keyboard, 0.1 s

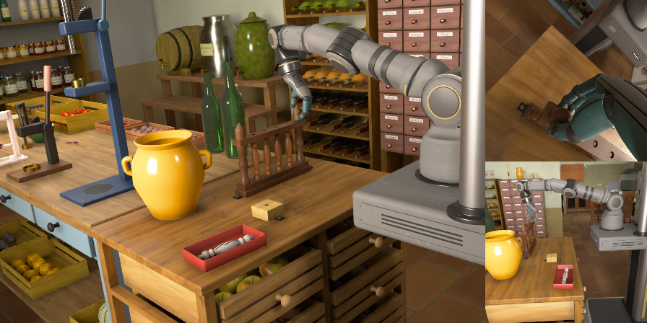R 124 334 1483, -20 93 31, 51 37 -78, 20, tips 12 20 105, 18 52 105, 3 52 105. Base. Camera 506, -3 30 95, 100 10 0

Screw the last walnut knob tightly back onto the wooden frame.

> x15
